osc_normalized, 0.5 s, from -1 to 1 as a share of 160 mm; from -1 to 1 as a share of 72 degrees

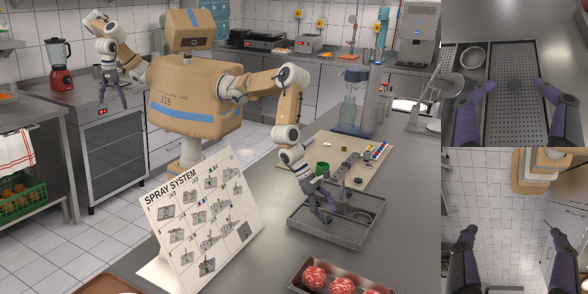R 288 -192 289, 0 0 -100, 0 100 0, 126, tips 0 -74 146, 0 74 147. L 227 758 61, 2 65 -76, 100 -2 0, 68, tips 0 42 146, 0 -42 147. Base. Camera 1331 1062 774, -76 -51 -40, -56 83 1

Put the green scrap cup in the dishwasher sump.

[-0.002, 0.000, 0.000, 0.000, 0.000, 0.000, -1.00, 0.000, 0.000, 0.000, 0.000, 0.000, 0.000, -0.407, -0.250, 0.290, -0.333, 0.068, -0.069, -0.07, 0.000, 0.000, 0.000, 0.000, 0.000, 0.000, 0.000, 0.000, 0.000]
